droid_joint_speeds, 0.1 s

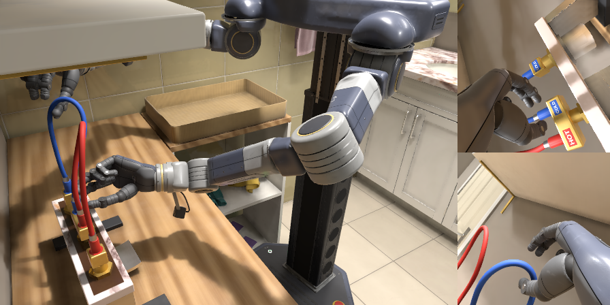R joints 45 95 -91 78 12 13 83, 670 -69 1194, 56 60 -58, 39 42 82, 44, tips 15 17 124, 24 76 125, 6 76 125, -10 40 66, -21 39 59. L joints 15 80 -120 81 -40 -54 48, 658 -25 1003, 99 16 3, -16 98 -10, 28, tips 15 -25 124, 24 -68 125, 6 -69 125, -10 -40 66, -22 -39 59. Torso joints 577. Base. Camera 804 583 1432, -55 -66 -50, -77 64 0

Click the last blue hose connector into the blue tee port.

[0.69, 0.14, 0.06, 0.60, 0.05, 0.09, 0.09, 0.54, 0.000, 0.000, 0.000, 0.000, 0.000, 0.000, 0.000, 0.000, 0.000, 0.000, 0.000, 0.000, 0.000, 0.000, 0.000, 0.08, -0.05, -0.13, 0.67, 0.10, -0.57, -0.35, 0.70, 0.000, 0.000, 0.000, 0.000, 0.000, 0.000, 0.000, 0.000, 0.000, 0.000, 0.000, 0.000, 0.000, 0.000, 0.000, -0.006, 0.000, 0.000, 0.00]
